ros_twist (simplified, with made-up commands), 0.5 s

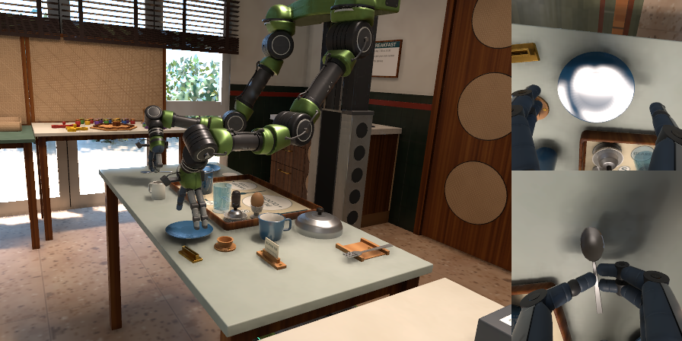R 590 -321 47, 5 -1 -100, -2 -100 1, 1, tips 0 -9 129, 12 9 131, -12 9 131. L 663 257 55, 0 0 -100, 0 -100 0, 126, tips 0 84 140, 12 -83 141, -12 -84 141. Base. Camera 1059 1275 448, -50 -84 -23, -86 50 5

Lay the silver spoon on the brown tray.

right_twist: {linear: {x: -0.112, y: 0.108, z: 0.141}, angular: {x: -0.01, y: -0.24, z: 0.00}}
right_gripper: {position: 0.000}
right_thumb: {thumb_x: 0.000, thumb_y: 0.000, thumb_z: 0.000}
right_index: {index_x: 0.000, index_y: 0.000, index_z: 0.000}
right_middle: {middle_x: 0.000, middle_y: 0.000, middle_z: 0.000}
left_twist: {linear: {x: 0.000, y: 0.000, z: 0.000}, angular: {x: 0.00, y: 0.00, z: 0.00}}
left_gripper: {position: 0.126}
left_thumb: {thumb_x: 0.000, thumb_y: 0.007, thumb_z: -0.002}
left_index: {index_x: 0.000, index_y: -0.006, index_z: -0.001}
left_middle: {middle_x: 0.000, middle_y: -0.005, middle_z: -0.001}
cmd_vel: {linear: {x: 0.000, y: 0.000}, angular: {z: 0.000}}
